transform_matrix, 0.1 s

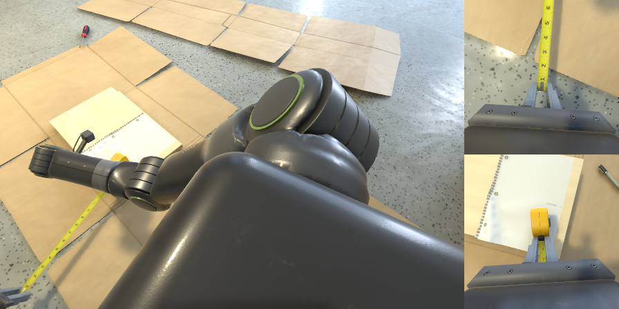R 620 -214 114, 4 -42 -91, -100 -9 0, 12. L 589 155 66, 2 -26 -96, -100 -8 0, 18. Camera 88 -62 799, 26 -49 -83, -88 -48 0
right matrix: 0.080 -0.996 0.039 0.620 -0.903 -0.089 -0.420 -0.214 0.422 -0.002 -0.907 0.114; gripper: 0.012
left matrix: 0.076 -0.997 0.021 0.589 -0.962 -0.079 -0.262 0.155 0.263 -0.001 -0.965 0.066; gripper: 0.018

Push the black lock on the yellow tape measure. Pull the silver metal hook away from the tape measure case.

right matrix: 0.081 -0.996 0.038 0.620 -0.903 -0.090 -0.420 -0.214 0.421 -0.001 -0.907 0.114; gripper: 0.010
left matrix: 0.078 -0.997 0.020 0.586 -0.963 -0.080 -0.257 0.185 0.258 0.001 -0.966 0.065; gripper: 0.000
